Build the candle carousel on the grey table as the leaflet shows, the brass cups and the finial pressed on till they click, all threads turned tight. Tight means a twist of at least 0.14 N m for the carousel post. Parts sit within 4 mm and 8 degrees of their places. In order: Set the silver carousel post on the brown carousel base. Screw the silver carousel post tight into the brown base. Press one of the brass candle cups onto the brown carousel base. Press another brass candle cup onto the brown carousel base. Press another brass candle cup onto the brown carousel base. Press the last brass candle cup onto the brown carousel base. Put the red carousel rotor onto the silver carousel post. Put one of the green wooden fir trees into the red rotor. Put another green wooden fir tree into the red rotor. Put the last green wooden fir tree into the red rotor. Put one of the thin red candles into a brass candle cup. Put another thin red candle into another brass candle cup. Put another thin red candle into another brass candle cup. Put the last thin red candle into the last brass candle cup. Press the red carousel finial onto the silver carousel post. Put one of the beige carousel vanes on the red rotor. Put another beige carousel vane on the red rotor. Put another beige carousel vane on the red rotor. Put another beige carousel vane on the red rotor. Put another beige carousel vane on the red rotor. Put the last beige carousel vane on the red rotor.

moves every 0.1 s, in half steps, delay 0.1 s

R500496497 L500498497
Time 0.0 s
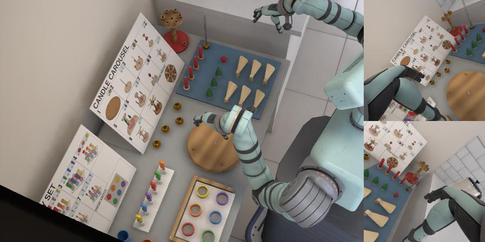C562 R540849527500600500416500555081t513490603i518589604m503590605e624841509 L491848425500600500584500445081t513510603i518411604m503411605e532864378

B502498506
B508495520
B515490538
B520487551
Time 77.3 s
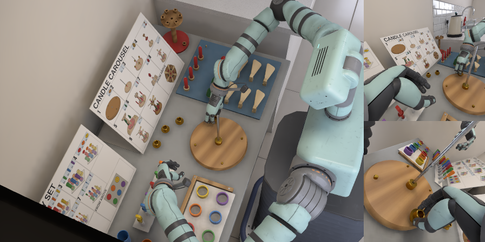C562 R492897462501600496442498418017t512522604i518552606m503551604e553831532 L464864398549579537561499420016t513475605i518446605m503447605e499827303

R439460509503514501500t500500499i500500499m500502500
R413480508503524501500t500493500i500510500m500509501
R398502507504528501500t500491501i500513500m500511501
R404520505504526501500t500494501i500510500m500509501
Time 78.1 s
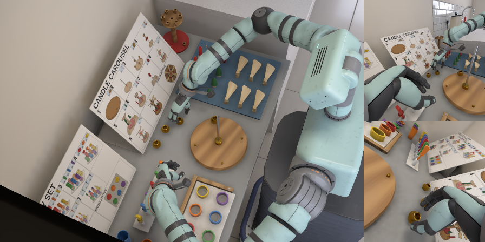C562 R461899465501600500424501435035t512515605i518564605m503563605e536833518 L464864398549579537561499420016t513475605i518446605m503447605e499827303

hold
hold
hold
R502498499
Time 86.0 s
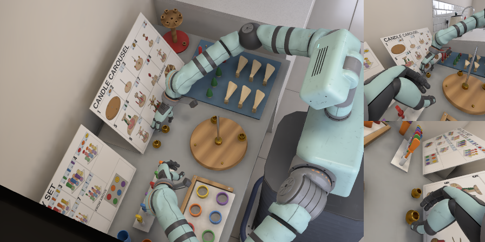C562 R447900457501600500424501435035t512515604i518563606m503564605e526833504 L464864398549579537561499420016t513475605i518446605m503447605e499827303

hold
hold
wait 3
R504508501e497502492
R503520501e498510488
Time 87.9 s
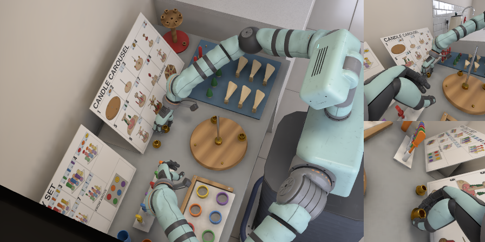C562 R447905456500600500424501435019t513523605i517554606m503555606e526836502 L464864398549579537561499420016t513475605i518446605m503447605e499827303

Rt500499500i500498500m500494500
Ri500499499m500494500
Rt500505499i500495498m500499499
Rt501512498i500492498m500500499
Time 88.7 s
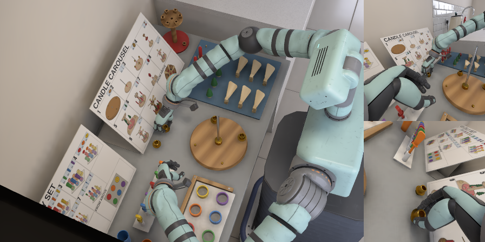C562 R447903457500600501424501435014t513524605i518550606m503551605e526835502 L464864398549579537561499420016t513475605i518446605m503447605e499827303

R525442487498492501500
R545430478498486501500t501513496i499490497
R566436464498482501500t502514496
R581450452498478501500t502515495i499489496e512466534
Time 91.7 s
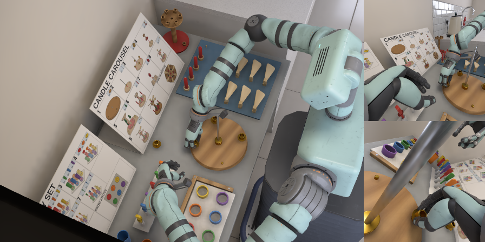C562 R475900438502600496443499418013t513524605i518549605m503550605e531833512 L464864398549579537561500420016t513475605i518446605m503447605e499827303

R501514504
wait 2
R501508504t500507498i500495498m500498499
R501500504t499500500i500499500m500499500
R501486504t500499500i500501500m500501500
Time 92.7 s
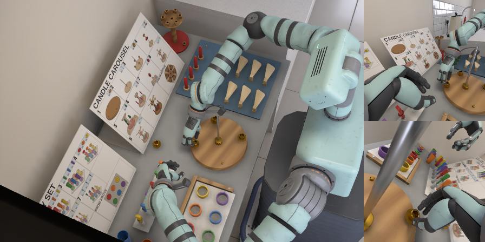C562 R471894440503600497439499420018t513522605i518552606m503553605e529828512 L464864398549579537561499420016t513475605i518446605m503447605e499827303

R416478521503538501500t500492500i500512500m500511501
R404492505503544503500t500493500i500511500
R403504490503546503500m501506500
R421520486505540502500
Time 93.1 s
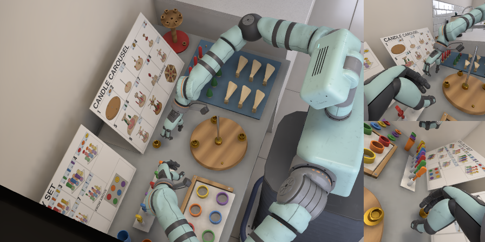C562 R451891443502600498419500441034t513515605i518563606m503562606e522827501 L464864398549579537561499420016t513475605i518446605m503447605e499827303

R442534491505530502500
R465536498501518504500
R485528501501508504500
R496514501
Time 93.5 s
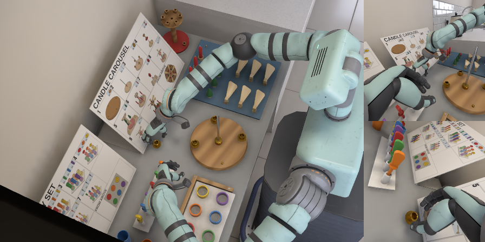C562 R440897441501600499410501457036t513515605i518564605m504564605e519831491 L464864398549579537561499420016t513475605i518446605m503447605e499827303

hold
hold
hold
R504512499
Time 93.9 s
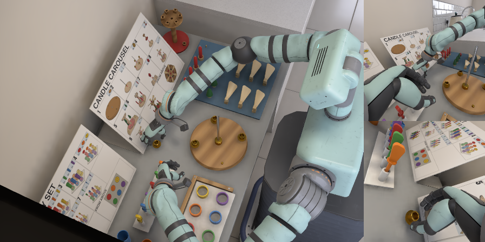C562 R439899441500600500409500458036t513515605i518564605m504564605e519832489 L464864398549579537561499420016t513475605i518446605m503447605e499827303

R504524499
R503524501501500502500
R503516501t500504500i500497500m500498500
R504508501t500506500i500495500m500495500
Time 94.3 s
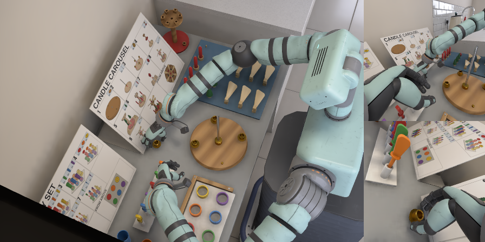C562 R439904441500600500410500457036t513515605i518564605m504564605e520835487 L464864398549579537561499420016t513475605i518446605m503447605e499827303

Rt500506500i500495500
Rt500505500i500495500m500495500
Rt500505500i500495500m500495500
Rt500505500i500494500m500495500
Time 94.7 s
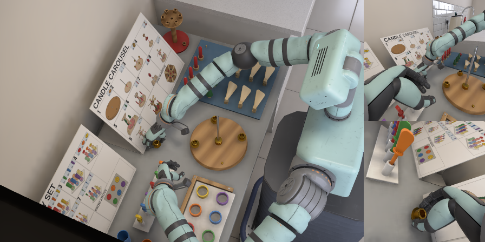C562 R439905441500600500410500457023t513521605i518557605m504558605e520835486 L464864398549579537561499420016t513475605i518446605m503447605e499827303

Rt499504500i500494500m500495500
Rt499505500i500494500m500495500
Rt500500499i500499499m500495500
Rt500503499i500496499m499500500
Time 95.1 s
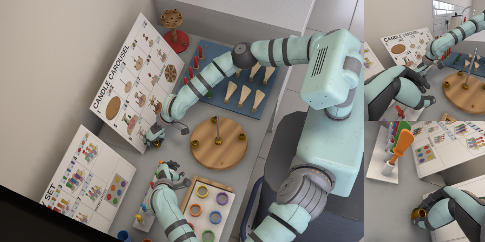C562 R439905441500600500410500457016t512524605i518553606m504552605e520835486 L464864398549579537561499420016t513475605i518446605m503447605e499827303

Rt501509498i500494498m500499499
Rt501514496i499491497m500498498
R504494501t501516495i499490497m500496498
R504474499t501511497i499493498m500497499e494482506
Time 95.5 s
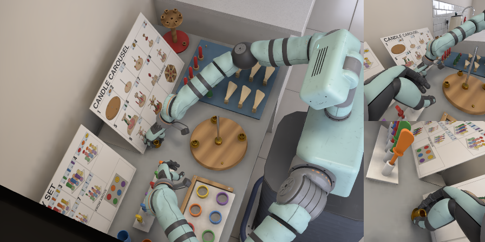C562 R439905441500600500410500457014t513525605i518552605m503552605e520835486 L464864398549579537561499420016t513475605i518446605m503447605e499827303

R508450493e492466518
R523426475500496500500
R543410455500494500500t501511497i500491498
R567414438498490501500t502513496i500490497m501496498
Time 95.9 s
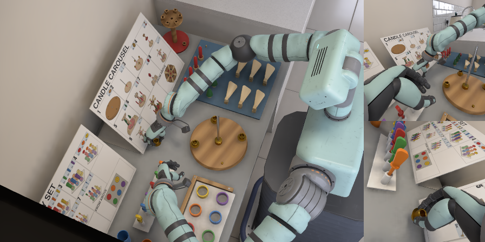C562 R441896438499600500410500456014t512526604i518552606m503552605e518829491 L464864398549579537561499420016t513475605i518446605m503447605e499827303

R589428428498486501500t502514496
R606444428500484500500i499490496
R616462433499484498500
R625482447499484498500
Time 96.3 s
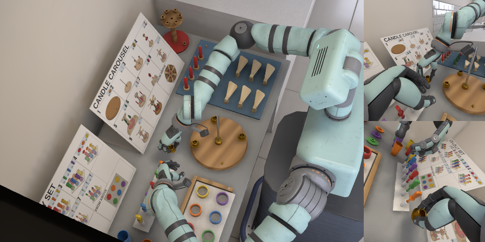C562 R459881424498600500414498449013t512526604i519551606m504552605e519821497 L464864398549579537561499420016t513475605i518446605m503447605e499827303

R632500466500484500500e511508519
R626522489498484501500e518524527
R613540508497488499500
R587556522499492498500
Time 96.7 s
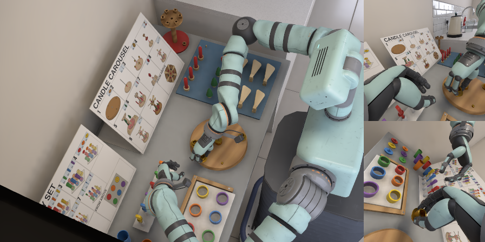C562 R485881416497600499421497439013t512526605i518551605m504552605e521823502 L464864398549579537561500420016t513475605i518446605m503447605e499827303

R556562527501494497500
R531554516
R513540508
R505520502
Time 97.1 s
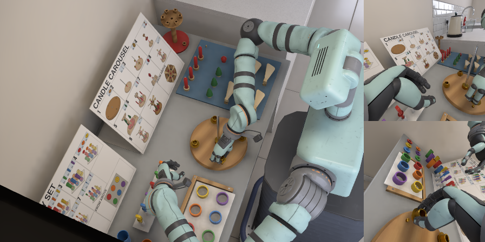C562 R499894420498600499423498436013t512526605i518551605m504552605e529835508 L464864398549579537561499420016t513475605i518446605m503447605e499827303

hold
R503498501
hold
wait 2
R500498500497500499500
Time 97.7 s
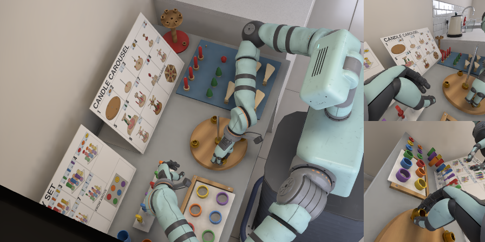C562 R499896420498600499423498436013t512526605i518551605m504552605e529836508 L464864398549579537561499420016t513475605i518446605m503447605e499827303

R500500500496500495500
R500504500498500494500
R500506500
R503506501
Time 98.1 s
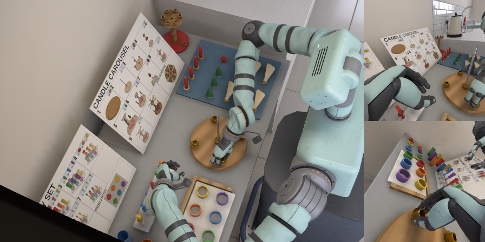C562 R499897420501600497423499436013t512526605i518551605m504552605e529835507 L464864398549579537561499420016t513475605i518446605m503447605e499827303

R503506501
R503506501
R503506501
R503508501t503515496
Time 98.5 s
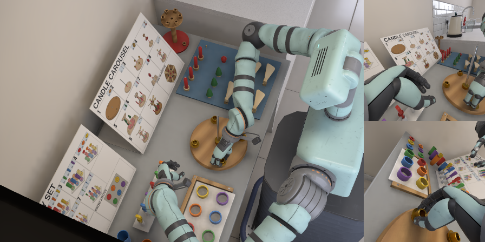C562 R499899420501600497423499436013t512526605i518551605m504552605e529837507 L464864398549579537561499420016t513475605i518446605m503447605e499827303

R503508501
R503512501
R503516501
R503516501
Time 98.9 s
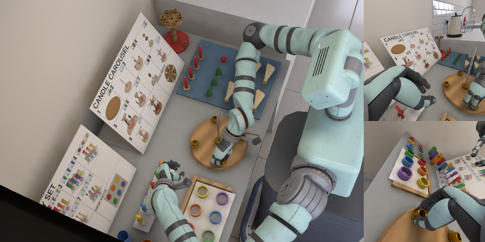C562 R499900420501600497423499436013t512525605i518551605m504552604e530838507 L464864398549579537561499420016t513475605i518446605m503447605e499827303

Rt502515495
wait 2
R503508503t501508498i499496499m500499500
R503498503t500501500i500501500m500501500
R501480504t500499500i500501500m500501500
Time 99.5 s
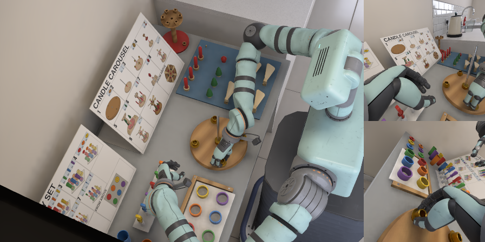C562 R499900420501600497423499436014t512525605i518551605m504552604e530837507 L464864398549579537561499420016t513475605i518446605m503447605e499827303

R502454506503500501500t500498500i500501500m500501500
R505420513506502504500t500498500i500501500m500502500e483438512
R504396524509504507500t500496500i500504500m500505500e483416519
R502384542510504509500t500491500i500510500m500511501e494402530
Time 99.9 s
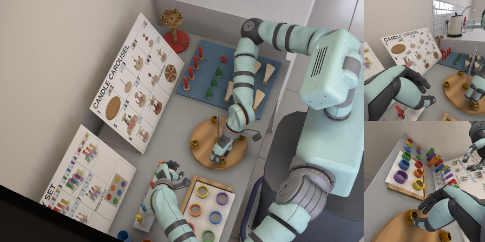C562 R498888422499600500423499437019t512522605i518553605m504554604e527826510 L464864398549579537561499420016t513475605i518446605m503447605e499827303

R497384558512504509500i500510500m500509501
R491390575516506509500
R485400588517506511500t501500500i500501500m499500500
R481416600519506512500t501498500i499503500m500503500
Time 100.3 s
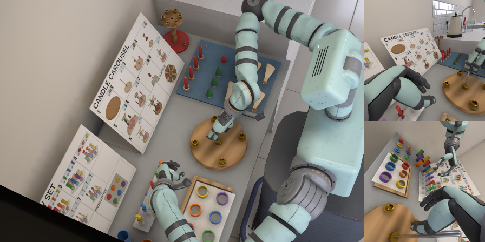C562 R496864436491599510420499439036t512514605i518563605m504563605e532804520 L464864398549579537561499420016t513475605i518446605m503447605e499827303

R475428609519506512500
R471444616521508512500
R467458620522508513500i500501500
R463474622522508513500
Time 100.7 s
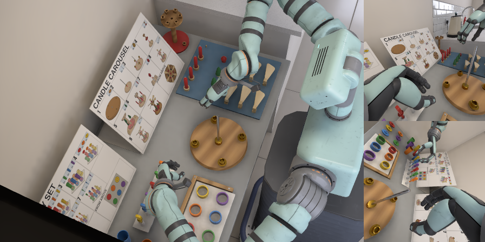C562 R490850461483595524418500443040t513513605i517566605m504566605e547792532 L464864398549579537561499420016t513475605i518446605m503447605e499827303

R460488625522508513500
R458502626522508513500
R459514623524508513500
R458526619524508513500
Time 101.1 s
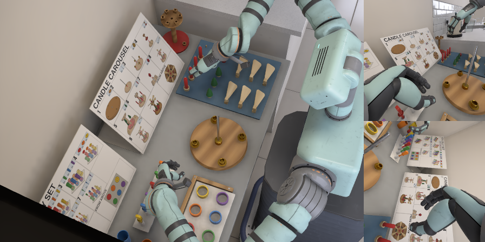C562 R482848485476589538415500447040t513513605i517566605m504566605e557793537 L464864398549579537561499420016t513475605i518446605m503447605e499827303

R456538615522508513500
R458548613522508513500e506532506
R460558608521506512500
R460568603519506510500
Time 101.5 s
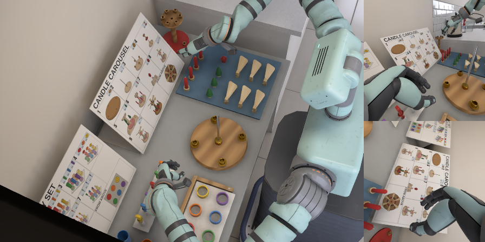C562 R470858514471578555412501453040t513513605i518566605m504566605e562801540 L464864398549579537561499420016t513475605i518446605m503447605e499827303

R461576599519506510500
R465582591516504509500
R468584582513504508500
R473578567511504507500
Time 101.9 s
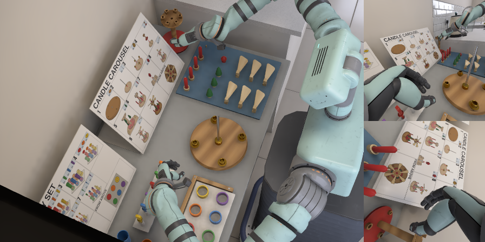C562 R463873534469570565410501456040t513513605i518566605m504566605e560810539 L464864398549579537561499420016t513475605i518446605m503447605e499827303

R481568554508502506500
R488548538
R492530524
R496514512
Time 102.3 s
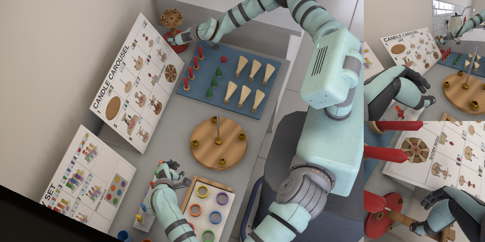C562 R458887547468565569409501458040t513513605i518566605m504566605e556822536 L464864398549579537561499420016t513475605i518446605m503447605e499827303

hold
hold
hold
hold
hold
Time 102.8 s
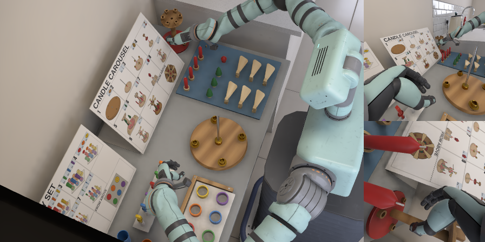C562 R457889549468565569409500458040t513513605i518566605m504566605e556823536 L464864398549579537561499420016t513475605i518446605m503447605e499827303

R493506515503500501500
R484512533
R485514535
R487510528
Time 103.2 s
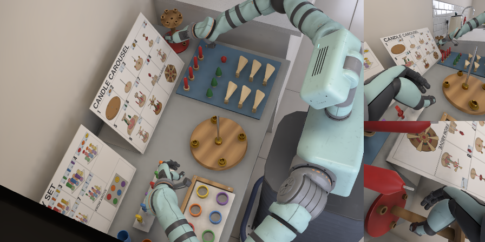C562 R454892554468564570409501458040t513513605i518566605m504566605e553826534 L464864398549579537561499420016t513475605i518446605m503447605e499827303

R493504515
hold
hold
Rt500504500i500497500m500497500
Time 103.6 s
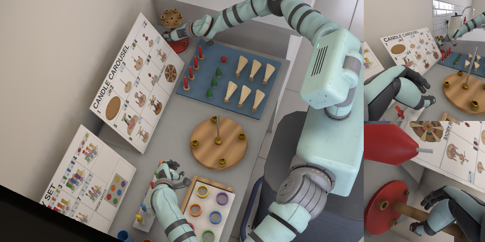C562 R453893556468564570409501458040t513513605i518566605m504566605e551827533 L464864398549579537561499420016t513475605i518446605m503447605e499827303

Rt500506500i500495500m500495500
Rm500495500
Rt500505500i500495500m500495500
Rt500505500i500496500m500495500
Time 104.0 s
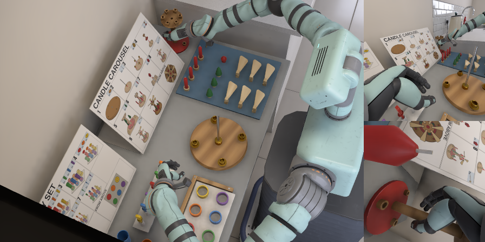C562 R453893556468564570409501458029t513518605i517560605m504560605e551827533 L464864398549579537561499420016t513475605i518446605m503447605e499827303

Rt500505500i500496500m500495500
Rt500505500i500496500m500495500
Rt499500500i500496500m500495500
Ri500496500m500495500
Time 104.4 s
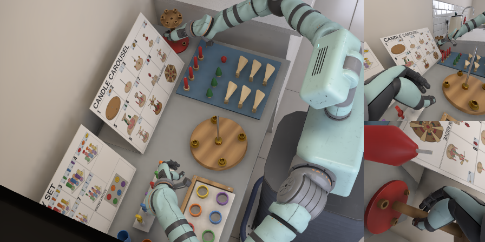C562 R453893556468564570409500458019t513523605i517555605m504554605e551827533 L464864398549579537561499420016t513475605i518446605m503447605e499827303

Ri500495500m500495500
Ri500495500m500494500
Ri500495500m500500499
Ri500495500
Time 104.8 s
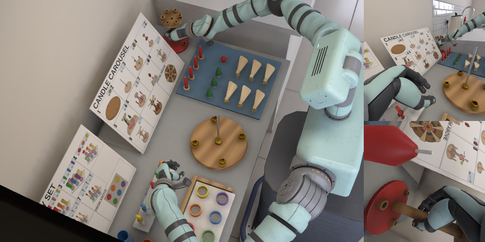C562 R453893556468564570409501458017t512520605i517550606m504550606e551827533 L464864398549579537561499420016t513475605i518446605m503447605e499827303

Rt501507499i500498499m500497499
Rt501513497i500495498m500494499
Rt502519494i500492496m500493498
Rt502519494i499490496
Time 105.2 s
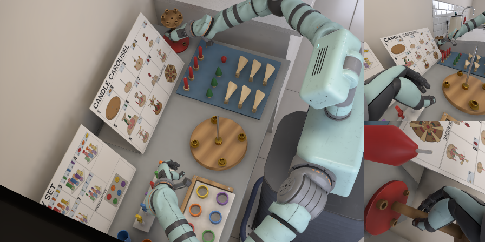C562 R453893556468564570409500458014t513523605i518549605m504549605e551827533 L464864398549579537561499420016t513475605i518446605m503447605e499827303

Rt501513496i499493497m500495498
R502494499t501512497
R502478499t501511497
R502456499e496462508
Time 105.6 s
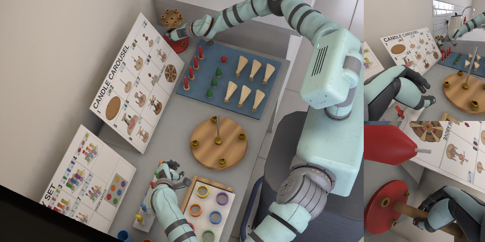C562 R453891556468564570409501458013t513523604i517550605m503549605e552825533 L464864398549579537561499420016t513475605i518446605m503447605e499827303

R504434499
R504422499t500513496i500491497
R504428499t500515496i500490497m500494498
R502442499t500517495i500489496m500494497
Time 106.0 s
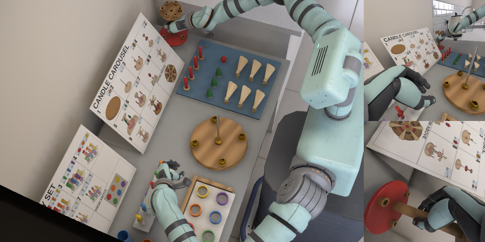C562 R453877556468564570409500458013t513524604i518550605m503548605e553813536 L464864398549579537561499420016t513475605i518446605m503447605e499827303

R500464500
hold
Rt501516495m501494497
hold
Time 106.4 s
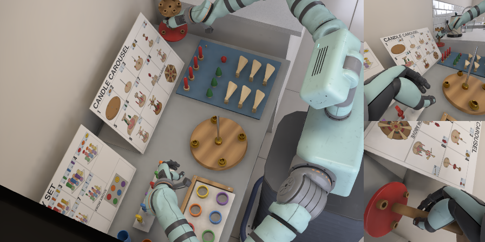C562 R453873556468564570409500458012t512524604i519549605m503548605e553810536 L464864398549579537561499420016t513475605i518446605m503447605e499827303

R506494498
R520482491
R533468480500502500500
R547450458498504501500
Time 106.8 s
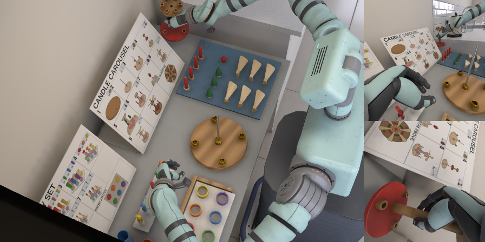C562 R456870554468564570409501458012t513524604i519549605m503548605e557808538 L464864398549579537561499420016t513475605i518446605m503447605e499827303

R557436435497506499500
R560428417497506499500e538446510
R558426407495508498500e525452504
R552428401495510498500e513460500
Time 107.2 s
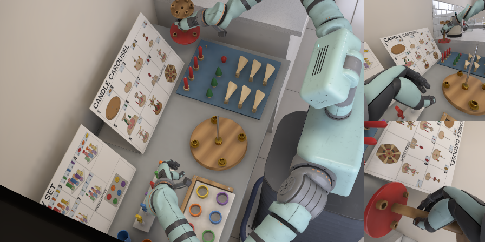C562 R469856538472566570407500463012t513524604i519549605m503548605e566797541 L464864398549579537561499420016t513475605i518446605m503447605e499827303

R548430398495510498500e500464494 Le499502503
R545430395495510498500
R542436392495510498500
R539438388497510497500
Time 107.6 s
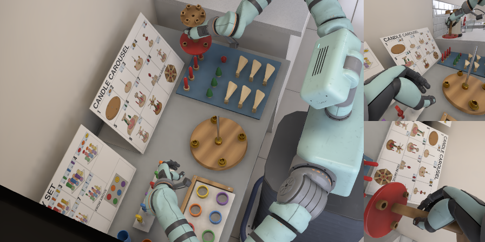C562 R478841515477568569405499469012t513524604i519549605m503548605e564790539 L464864398549579537561499420016t513475605i518446605m503447605e499827303

R536442385497510497500
R532446380497510499500e423452451
R531452379497510499500e418440436
R528456375497508499500
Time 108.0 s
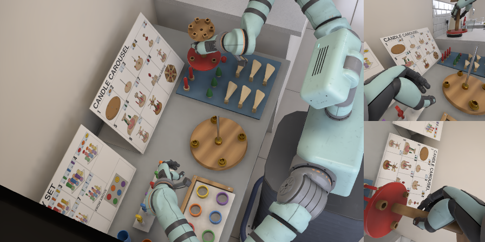C562 R485832493482570569403499475012t513524604i519549605m503548605e554784533 L464864398549579537561499420016t513475605i518446605m503447605e499827303

R527462374497504499500i498490496m500493496
R526472372
R526482372499502498500
R526494378
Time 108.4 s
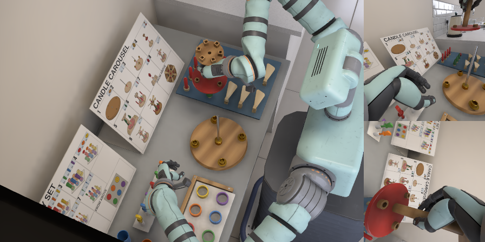C562 R490825465484571569403500478012t513524604i517549605m503548604e537769513 L464864398549579537561499420016t513475605i518446605m503447605e499827303

R526506389
R522522413
R519532440
R513534470e476520457
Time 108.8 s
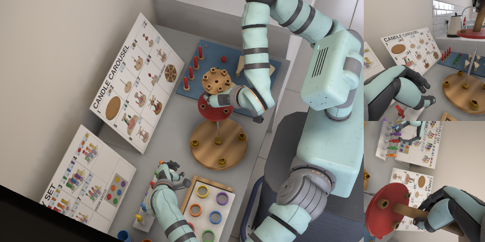C562 R495830442485571569402500479012t513524604i517549605m503548604e527761482 L464864397549579537561499420016t513475605i518446605m503447605e499827303

R507528489
R504516501
R503504503
hold
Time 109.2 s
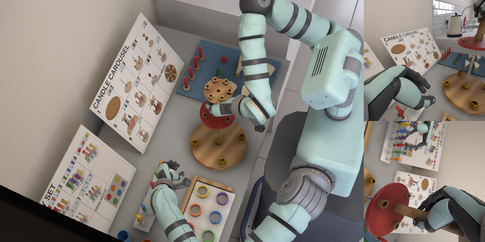C562 R495834441485571569402500478012t513524604i517549605m503548604e524763480 L464864398549579537561499420016t513475605i518446605m503447605e499827303

hold
R504498499498494501500
R503500501497488499500
R503500501497486497500
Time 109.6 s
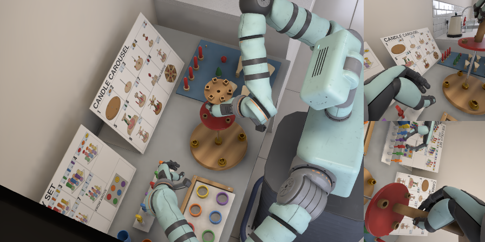C562 R495835440482572567403501474012t513524604i517549605m503548604e524765482 L464864398549579537561499420016t513475605i518446605m503447605e499827303

R503500501497488497500t500516495m501493497
R503498501497494499500
hold
hold
